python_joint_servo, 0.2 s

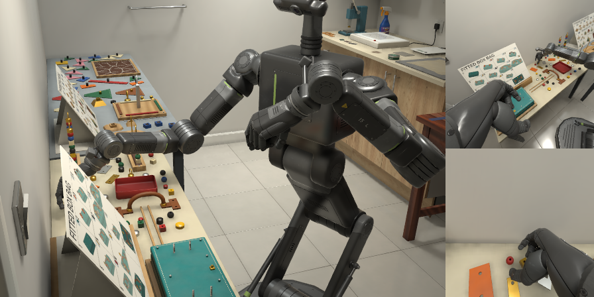R joints 37 21 -6 68 6 -64 57, 645 -384 48, 30 25 -92, 64 -77 0, 29, tips 15 16 124, 15 77 126, 6 43 74, -10 40 66, -21 39 60. L joints 75 52 -39 99 103 -91 15, 431 203 375, -27 -28 -92, -76 65 2, 29, tips 15 -16 124, 15 -78 125, 6 -44 74, -10 -41 66, -22 -39 59. Torso joints 344. Base. Camera 1232 872 826, -64 -65 -41, -71 70 1
right.servo_j([0.643, 0.367, -0.101, 1.188, 0.100, -1.113, 0.998])
right.gripper.move(0.029)
right.move_thumb(0.015, 0.016, 0.124)
right.move_index(0.015, 0.077, 0.126)
right.move_middle(0.006, 0.043, 0.074)
right.move_ring(-0.010, 0.040, 0.066)
right.move_little(-0.021, 0.039, 0.060)
left.servo_j([1.304, 0.911, -0.678, 1.730, 1.801, -1.592, 0.254])
left.gripper.move(0.029)
left.move_thumb(0.015, -0.016, 0.124)
left.move_index(0.015, -0.078, 0.125)
left.move_middle(0.006, -0.044, 0.074)
left.move_ring(-0.010, -0.041, 0.066)
left.move_little(-0.022, -0.039, 0.059)
torso.move(0.344)
base.move(0.000, 0.000, 0.000)

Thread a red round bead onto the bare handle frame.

right.servo_j([0.646, 0.358, -0.105, 1.159, 0.091, -1.087, 1.003])
right.gripper.move(0.021)
right.move_thumb(0.015, 0.021, 0.124)
right.move_index(0.015, 0.071, 0.126)
right.move_middle(0.006, 0.043, 0.073)
right.move_ring(-0.010, 0.040, 0.065)
right.move_little(-0.021, 0.039, 0.059)
left.gripper.move(0.030)
left.move_index(0.015, -0.077, 0.125)
left.move_middle(0.006, -0.043, 0.074)
left.move_ring(-0.010, -0.041, 0.065)
left.move_little(-0.021, -0.039, 0.059)
